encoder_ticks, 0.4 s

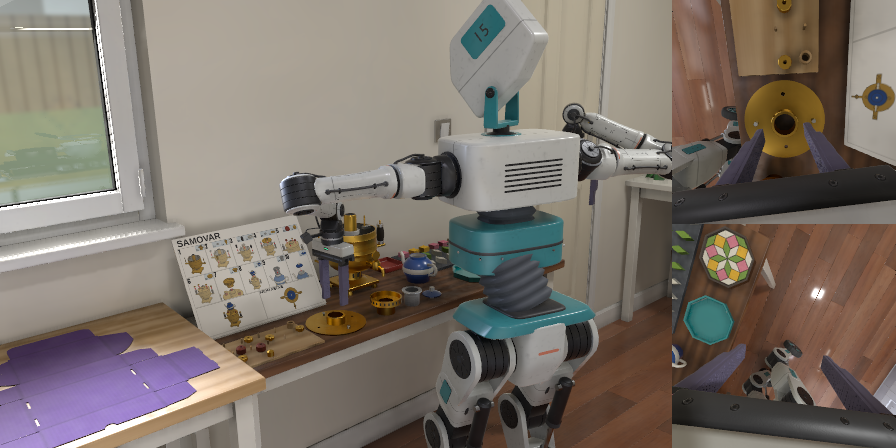R joints 137 100 -104 143 -67 115 -73, 220 -360 299, 0 0 -100, -85 -53 0, 128. L joints 89 92 -113 127 75 -71 -31, 292 394 80, 0 0 -100, 93 36 0, 66. Torso joints 356. Base. Camera -1276 957 730, 91 -33 -25, -35 -93 -4
3610,3187,866,3671,1284,3359,1216,128,3058,3094,761,3494,2901,1243,1690,66,356,0,0,2048

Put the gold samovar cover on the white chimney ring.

3610,3187,866,3671,1284,3359,1216,128,3045,3087,753,3490,2885,1261,1699,66,356,0,0,2048
